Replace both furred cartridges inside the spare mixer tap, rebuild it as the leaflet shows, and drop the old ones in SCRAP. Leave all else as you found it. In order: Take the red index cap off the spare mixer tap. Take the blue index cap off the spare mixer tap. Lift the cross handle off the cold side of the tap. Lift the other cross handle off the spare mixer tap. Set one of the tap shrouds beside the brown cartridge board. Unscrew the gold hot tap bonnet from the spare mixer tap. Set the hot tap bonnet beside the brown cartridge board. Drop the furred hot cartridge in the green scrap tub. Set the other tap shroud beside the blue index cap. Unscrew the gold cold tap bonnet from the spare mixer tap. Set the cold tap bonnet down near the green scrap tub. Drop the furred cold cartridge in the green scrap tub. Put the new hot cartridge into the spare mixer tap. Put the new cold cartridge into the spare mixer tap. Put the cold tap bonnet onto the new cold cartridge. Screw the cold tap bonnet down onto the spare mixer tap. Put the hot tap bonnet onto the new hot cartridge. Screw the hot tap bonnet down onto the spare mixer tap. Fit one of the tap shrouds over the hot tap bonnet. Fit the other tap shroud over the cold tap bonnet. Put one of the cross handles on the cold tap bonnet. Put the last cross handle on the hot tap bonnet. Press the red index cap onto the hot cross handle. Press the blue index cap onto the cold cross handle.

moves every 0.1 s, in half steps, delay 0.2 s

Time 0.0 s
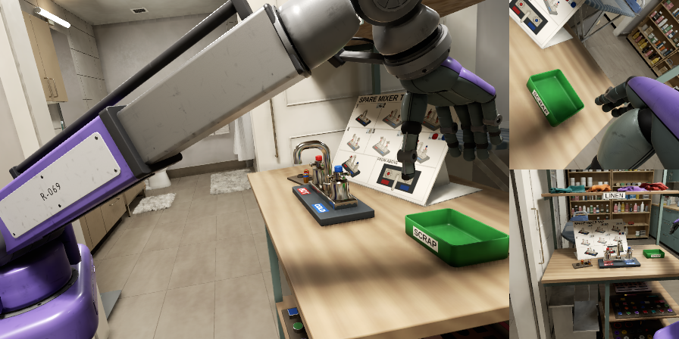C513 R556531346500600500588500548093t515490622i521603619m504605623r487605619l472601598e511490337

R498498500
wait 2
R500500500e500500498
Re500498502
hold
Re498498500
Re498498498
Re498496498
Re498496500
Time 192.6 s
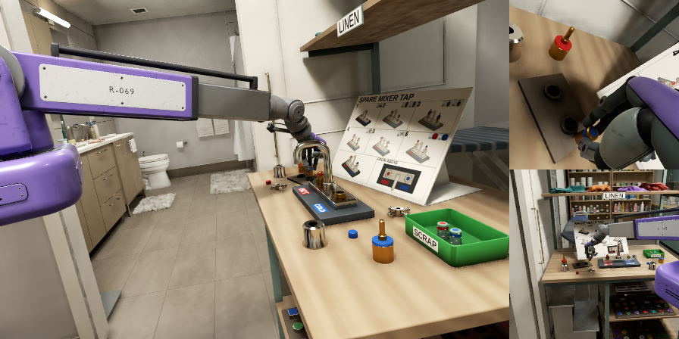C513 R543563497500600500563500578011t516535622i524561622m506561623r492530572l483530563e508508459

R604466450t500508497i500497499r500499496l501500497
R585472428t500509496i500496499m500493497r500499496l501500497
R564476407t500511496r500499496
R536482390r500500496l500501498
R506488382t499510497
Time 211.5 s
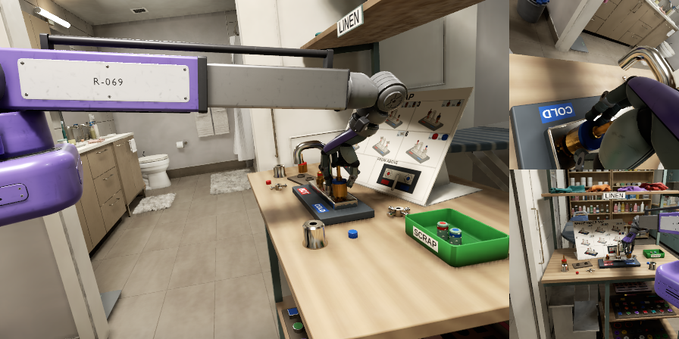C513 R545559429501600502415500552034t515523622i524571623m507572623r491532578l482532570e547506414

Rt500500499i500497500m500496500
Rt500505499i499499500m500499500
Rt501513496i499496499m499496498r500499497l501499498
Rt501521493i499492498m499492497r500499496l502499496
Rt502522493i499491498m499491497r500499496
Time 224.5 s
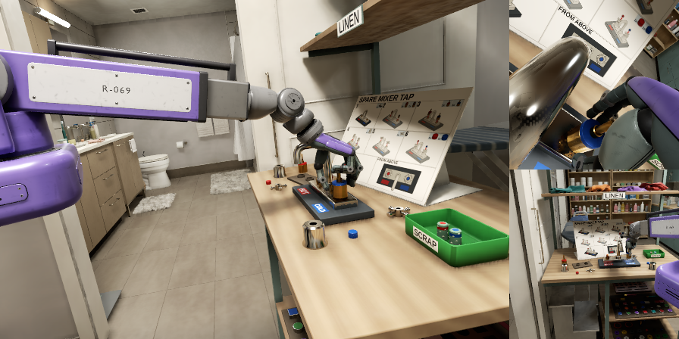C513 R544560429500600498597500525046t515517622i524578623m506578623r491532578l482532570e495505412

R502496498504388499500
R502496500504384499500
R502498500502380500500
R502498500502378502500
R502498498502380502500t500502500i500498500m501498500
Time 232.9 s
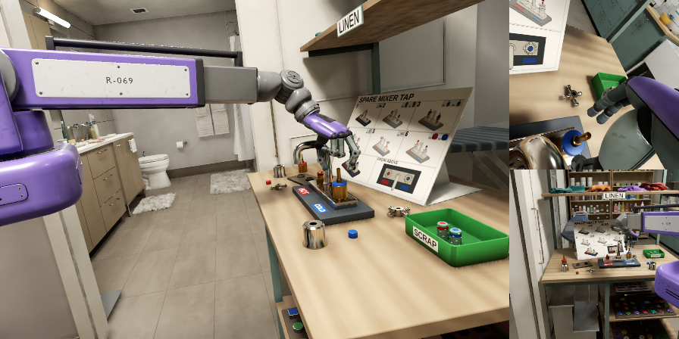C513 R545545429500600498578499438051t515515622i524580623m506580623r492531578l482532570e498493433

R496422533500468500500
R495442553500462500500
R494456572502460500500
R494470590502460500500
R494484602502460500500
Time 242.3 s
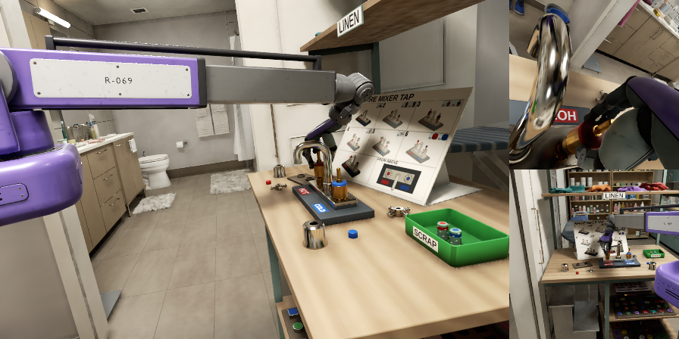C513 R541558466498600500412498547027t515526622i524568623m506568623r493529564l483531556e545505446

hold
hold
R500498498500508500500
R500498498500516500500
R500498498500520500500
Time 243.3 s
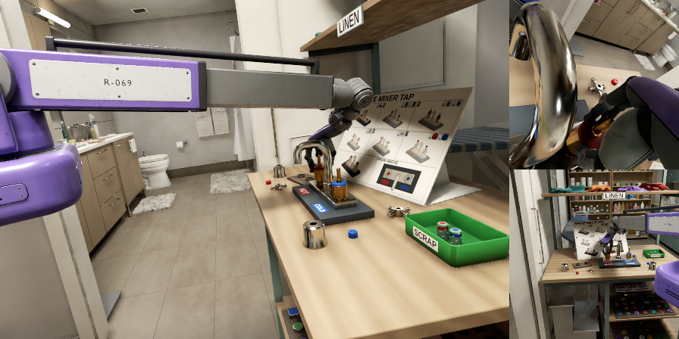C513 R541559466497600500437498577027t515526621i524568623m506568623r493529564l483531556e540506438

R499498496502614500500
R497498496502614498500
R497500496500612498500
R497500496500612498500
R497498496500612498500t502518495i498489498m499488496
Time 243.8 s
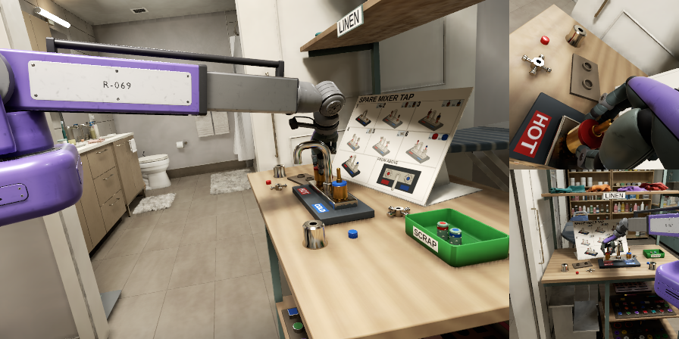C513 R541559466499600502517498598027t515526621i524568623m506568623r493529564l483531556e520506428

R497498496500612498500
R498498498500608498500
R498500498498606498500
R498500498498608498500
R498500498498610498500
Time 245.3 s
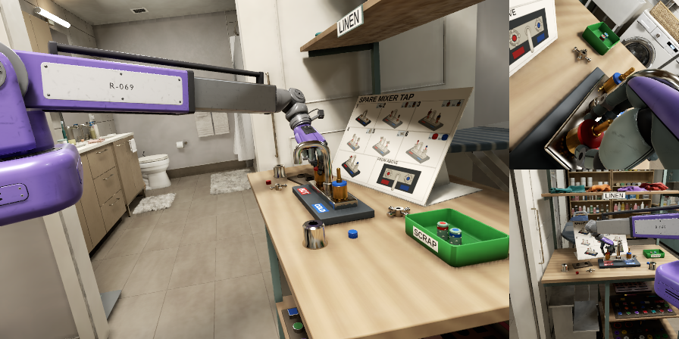C513 R541560466502600499515499401027t516526622i524568623m506567623r493529564l483531556e510506476

R500500498500576502500r500500501
R500500498500538502500i500501500m500501500r500500499
Rt501500500i500501500r500500499
Rt501498500i500502500m500502500
Rt500494500i500506500m500506500r500500503l500500502
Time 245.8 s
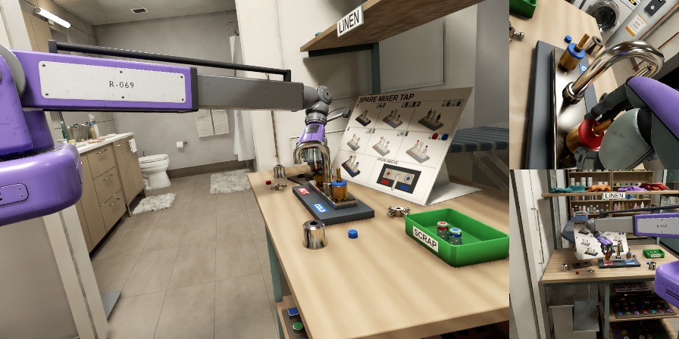C513 R541560466501600498453498412031t516523622i524570623m506569623r493529564l483531556e530507479

Rt500492500i500508500m500509500r499499505l500500508
Rt499495500i500506500m500507500r499501509l500500507
Rl499501509
R498496498l500501507
Rr500501503l500501505
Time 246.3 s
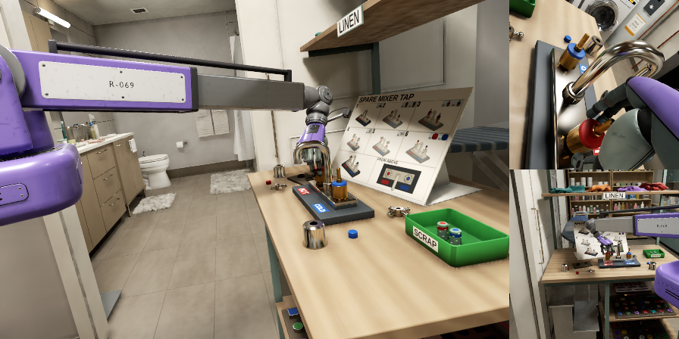C513 R541560466500600498453498412047t515516622i524578623m506578623r492529573l482530564e530507479

Rt500501500r500501503
R500498498l500501502
Rr499501502l500501502
R500496498500484500500l500501502
R498496498500442500500
R498496498500404500500
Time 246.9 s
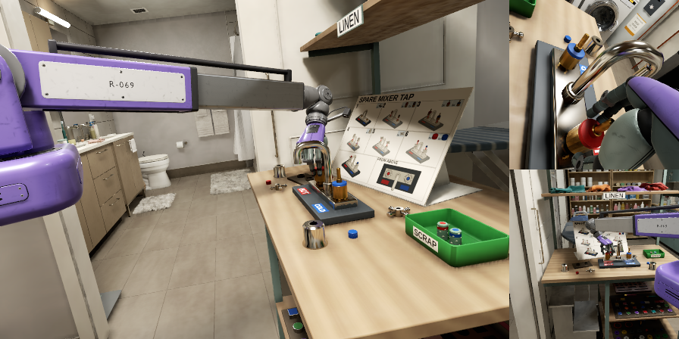C513 R541560466500600498454498411046t515517622i524578623m506578623r491531578l482532569e530507479

R498496498500384500500
R498496498500382500500
R497498496500382498500
R497498496500380498500
R497498496500380498500
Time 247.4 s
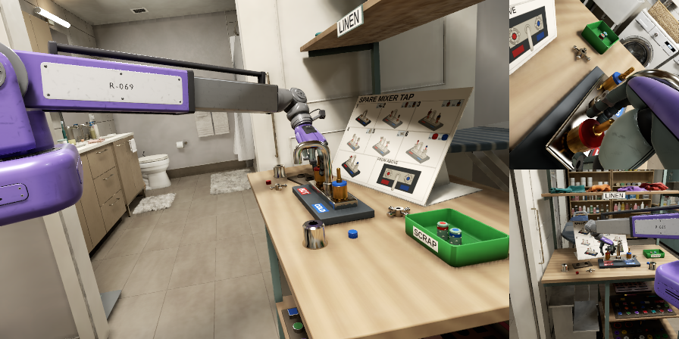C513 R541560466501600499542499409046t515517622i524578623m506578623r491531578l482532570e506506475

R499496496502380498500
R499496496502380498500
R497496496502382500500
R497498496502386500500
R499498496504390497500
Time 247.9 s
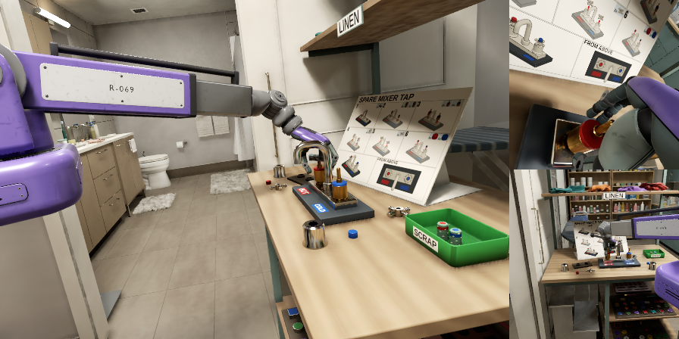C513 R541560466501600500599499487046t515517622i524578623m506578623r491531578l482532570e492505452

R501496494504394497500
R503496494504396499500
R503496495502392500500
R502498498502386500500
R500498500504380501500
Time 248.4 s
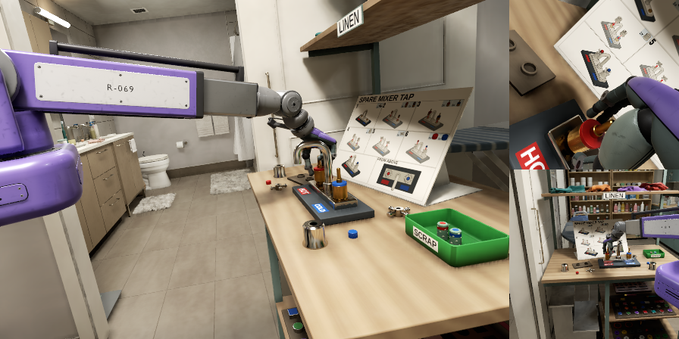C513 R541560466500600501572499570046t515517622i524578623m506578623r491531578l482532570e501505433

R502496500504380501500
R502496498502380502500
R502496498502380502500i500499500m500499500
R500498498501380504500t500504500i500495500m500496500
R500498498501380504500m500495500
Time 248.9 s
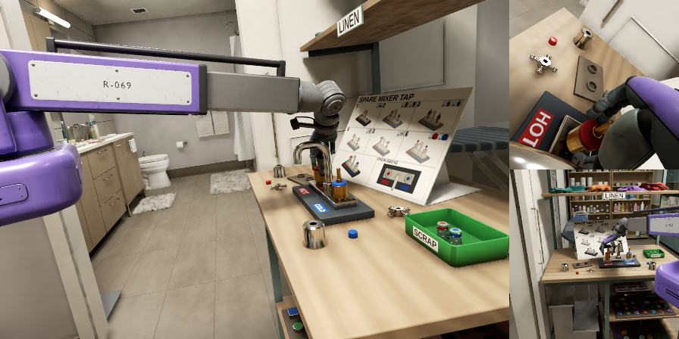C513 R541560466500600501490499600046t515517622i524578623m506578623r491531578l482532570e521506429

R500498500500380502500t500504500i500493500m500495500
R500496500500380502500t500504500i500493500m500495500
R500496498498380502500t500504500i500493500m501495500
R500498500498384500500t500504500i500493500m501495500
R500500500500420498500t499500500i500498500m500495500
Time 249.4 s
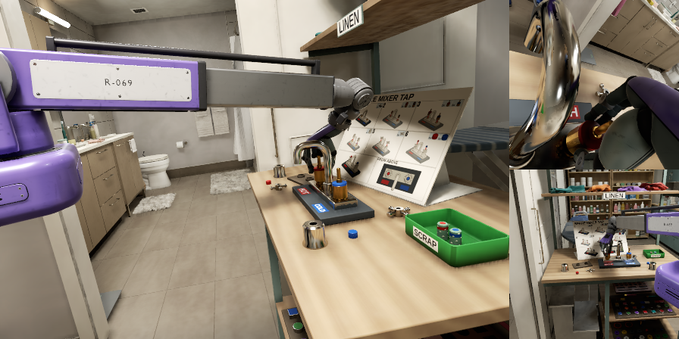C513 R541560466499600500407499536032t516523622i524569623m506571623r491531578l482532570e546506449

R498500500500460498500t500503499i499495499m500499499
Rt500511497i498491498m500496498r500499497l501500499
Rt501520494i498487497m500493497r501499496l502499496
Rt502523493i498486497m499491497
Rr500499496l502499496
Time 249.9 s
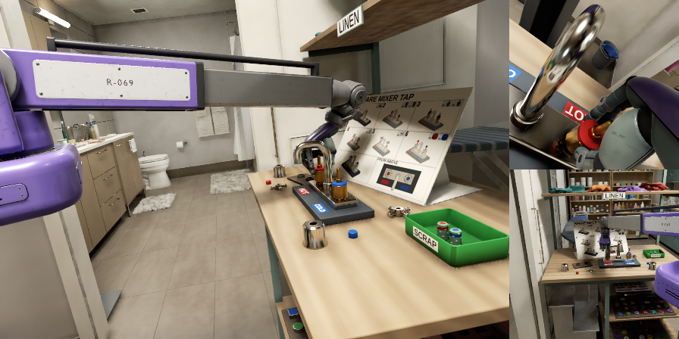C513 R541560466500600500400500500028t515524622i524567623m506568622r491531577l482532569e546506459

R500496498500504502500i498486497r500499496l501499496
R501494496499536504500r500499496l501499496
R501494496499578504500r500499496l501499496
R499494496500606502500r500499496l501500497
R497494496502616500500i498485496r500499496l501500497
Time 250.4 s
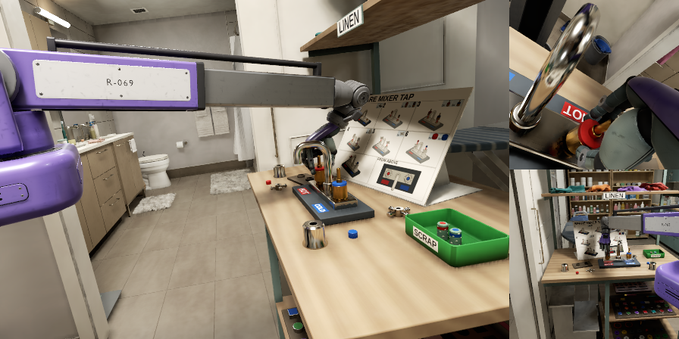C513 R541560466498600499401498515027t514526622i524567623m505567622r492530572l483530563e547506457

R497494496502620500500t504520493r500499496
R498494498502622500500
R500494498502622500500t505521493i497486497r500500496l500501499
R497494496502620498500
R497494496502620498500
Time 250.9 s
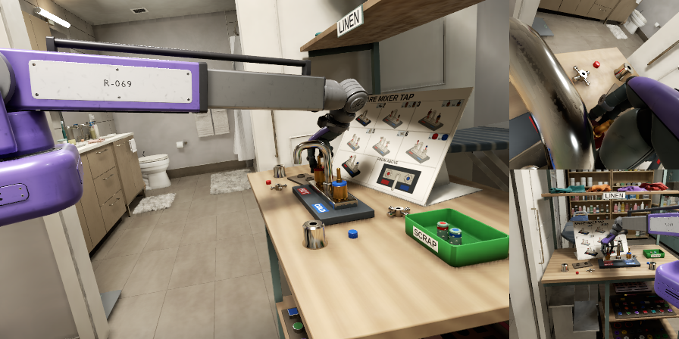C513 R541560466498600500457499590026t513525622i525566623m505567622r492528568l484530559e536506435

R497496496502620498500
R498496498500620498500t506520493r500500497l500501500
R498494498500618498500
R498494498502614498500
R496494499501610496500
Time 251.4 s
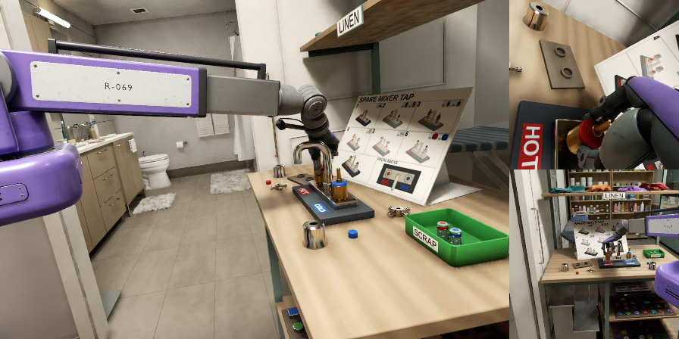C513 R541560466499600501553500585026t514526622i525567623m505567622r492528565l483531557e510506429

R496494499499606496500
R496494501500606498500
R498494500500610498500i497484496m501491497
R498494500498616498500
R498494500498618498500
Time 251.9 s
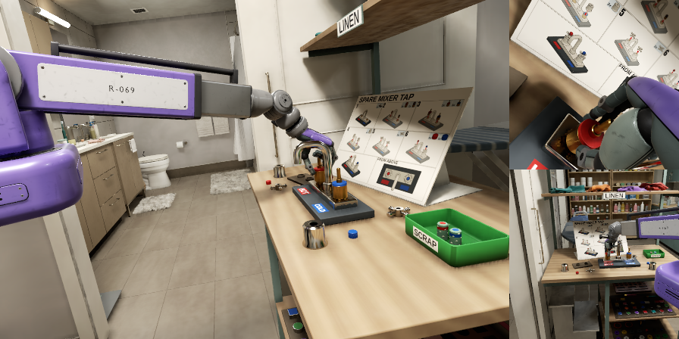C513 R541560466501600502600499501026t515526622i525567623m505567622r492528564l483532557e492506447

R498494500498620498500
R500494500498620498500
R500494500498620500500
R500494500498620500500
R500494500498620500500
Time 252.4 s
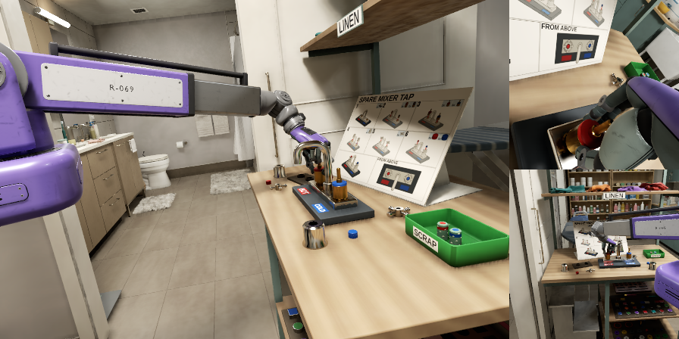C513 R541560466502600500555499417027t515525622i524567623m506567622r492528564l483532557e502506471

R500494500498618500500t503513496i498491498m500495498
R500494500498618502500t501502500i500499500m500499500r500500499
R502496500500602502500t500499500i500501500m500501500r500500501
R502496498500562500500r499500500
Rt500499500m500500499r500500499
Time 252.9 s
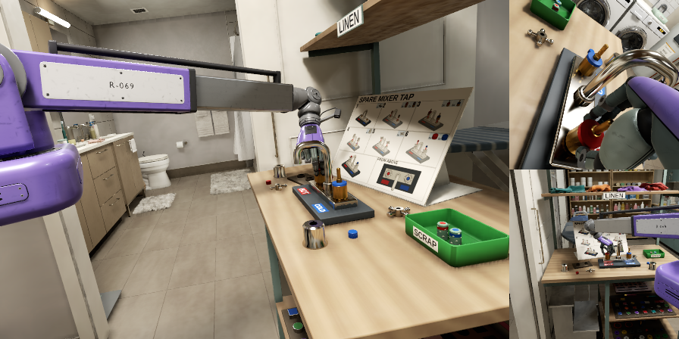C513 R541560466501600498470498405029t515524622i525568623m506568623r492528564l483532557e522507480

Rt500499500i500501500r500500499
Rt501496500i500504500m500503500
Rt501492499i499511499m500509500r500501504l499500504
Rt500493500m500509501r499501505l500500508
Rt500497500i499505499m500505500l500500510
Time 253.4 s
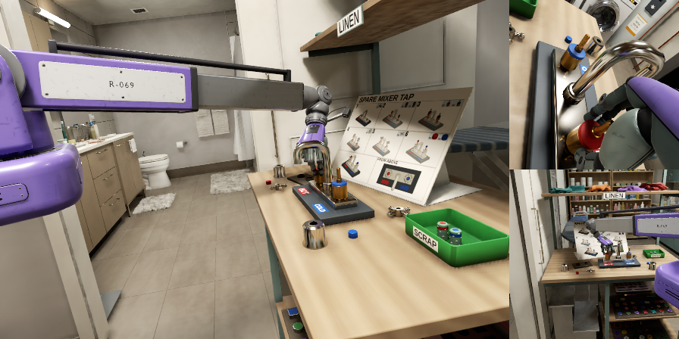C513 R541560466501600498454498411038t515520622i525573623m506573622r492529565l483532557e530507479

R498496498500482502500i500501500r499502508l500500506
R498496498500440502500r500502507
R498496498500402500500i500499500r500501504l500501502
R498496498500384500500i500499500r500501503l500501505
R498496498500380500500
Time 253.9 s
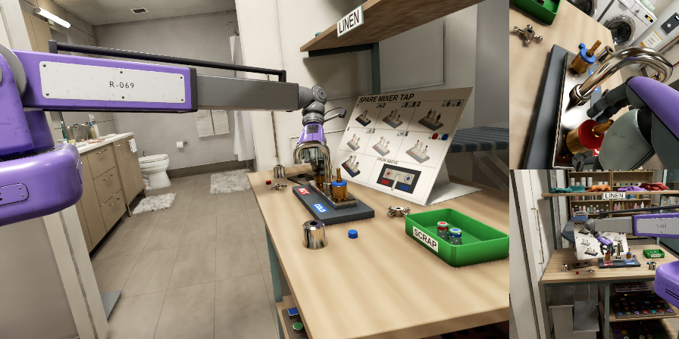C513 R541560466501600498486498401046t515517622i524579623m506578622r492531576l482531566e521506480

R497498496500380498500
R497498496500380498500
R497498496500380498500
R497498496502380498500
R497498496502380498500
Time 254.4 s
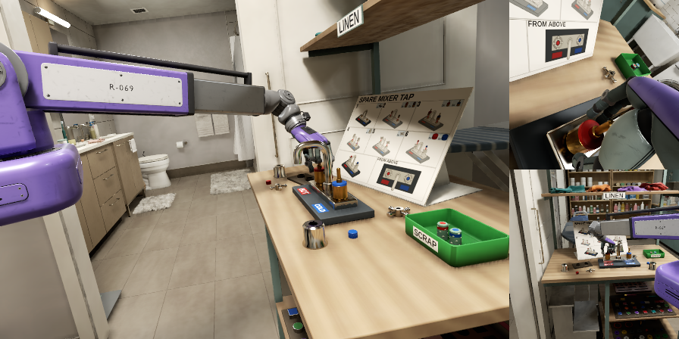C513 R541560466501600499569498428046t515517622i524578623m506578622r492532578l482532570e501506470

R497496496502384498500
R500496498502388500500
R501498496504390499500
R501498496504392499500
R501496496504394497500
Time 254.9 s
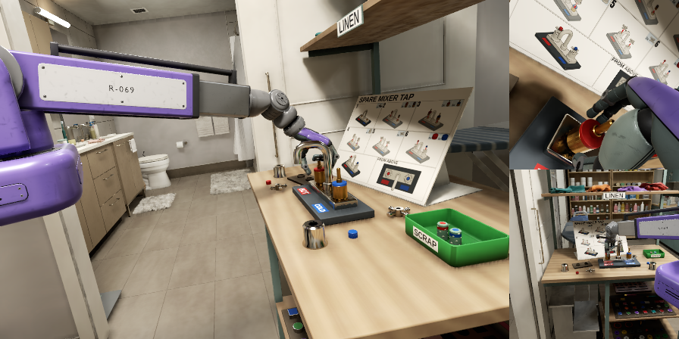C513 R541560466501600500599499516046t515517622i524578623m506578622r492532578l482532570e492505447

R502496498504392499500
R502498498502386500500
R502498498502382502500
R502496500504380501500
R502496500504380501500
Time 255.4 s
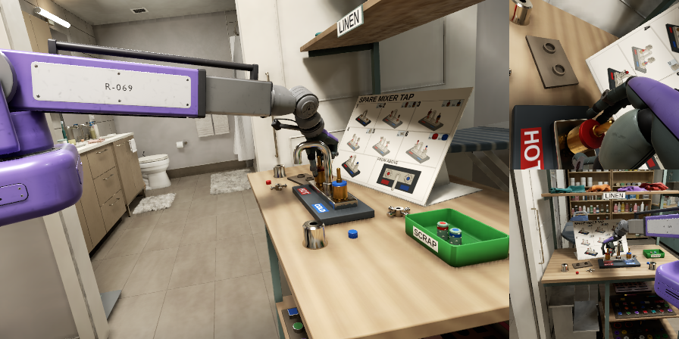C513 R541560466500600500538500593046t515517622i524578623m506578622r492532578l482532570e511506429

R502496498502380502500i500499500
R500498498500378502500t500504500i500495500m500496500
R500498498501378504500
R500498500501380504500t500504500i500496500m500496500
R500496500498380502500t500504500i500496500m500496500
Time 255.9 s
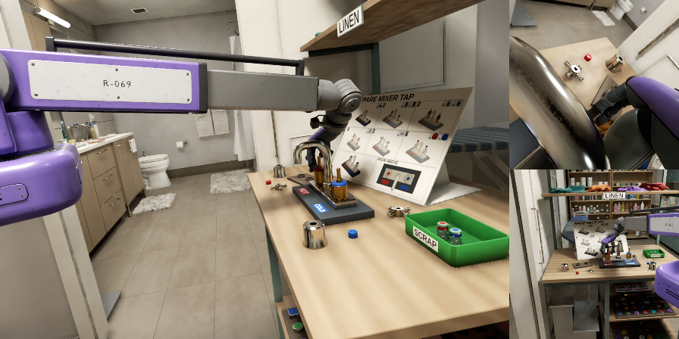C513 R541560466499600501442499581040t515519622i524574623m506575622r492532578l482532570e537506436

R500496500498380502500m500496500
R498500500498386500500t500504500i500497500m500496500
R498500500500422498500t500504500i500497500m500496500
R498500500500464498500t500504500i500497500m500496500
Rt500499500i500501500m500496500
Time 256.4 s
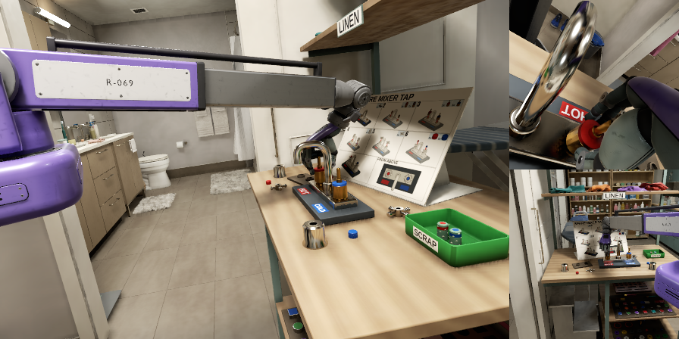C513 R541560466499600500400499508032t515523622i524570623m506570622r492532578l482532570e547507455

R500498498t500507498i499498499m500498499r500499499l501500500
Rt501515496i499494499m500495498r500499496l501500497
Rt502523492i499490498m500492496l502499496
Rt502521493r500499496
Ri499490498m499490497r500499496l502499496
